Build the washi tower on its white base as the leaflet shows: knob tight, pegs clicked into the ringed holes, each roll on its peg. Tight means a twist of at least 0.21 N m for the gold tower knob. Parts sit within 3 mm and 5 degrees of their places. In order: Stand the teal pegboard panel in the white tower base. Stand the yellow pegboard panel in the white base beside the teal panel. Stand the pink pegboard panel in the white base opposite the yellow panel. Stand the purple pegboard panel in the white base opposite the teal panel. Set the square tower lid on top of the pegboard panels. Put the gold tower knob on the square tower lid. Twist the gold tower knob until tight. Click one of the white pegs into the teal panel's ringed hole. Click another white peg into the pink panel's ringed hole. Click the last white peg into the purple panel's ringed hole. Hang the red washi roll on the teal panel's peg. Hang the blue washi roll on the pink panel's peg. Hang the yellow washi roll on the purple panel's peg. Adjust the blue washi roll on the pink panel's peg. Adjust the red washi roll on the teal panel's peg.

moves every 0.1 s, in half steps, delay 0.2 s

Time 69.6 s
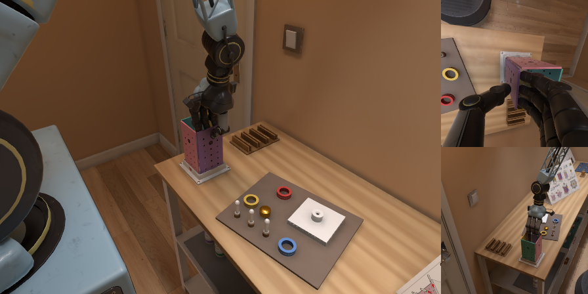C535 R489620439484597521443474578013t500481676i530517678m500517678r470517678e475451375

R502484499
R502466499
R501452497
R499448498
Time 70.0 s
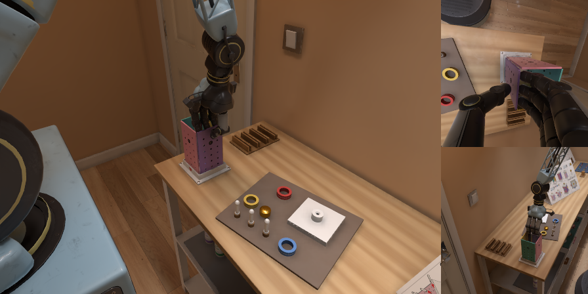C535 R489619439484597521443474578013t500481676i530517678m500517678r470517678e475450374

R502448499
R502454499
R499474498e479486491
hold
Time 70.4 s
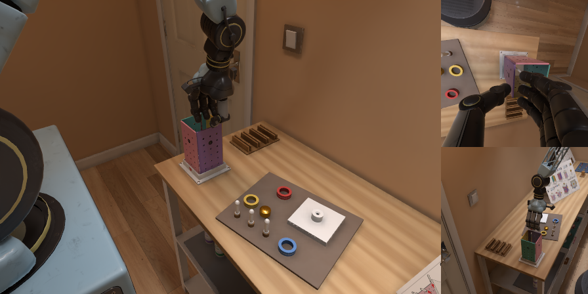C535 R490608439484596521443474578013t500481676i530517678m500517678r470517678e470444369

hold
R501500502
Rt500499501i500500501r500501501
Rt500489504i500516505m500510503r500516505
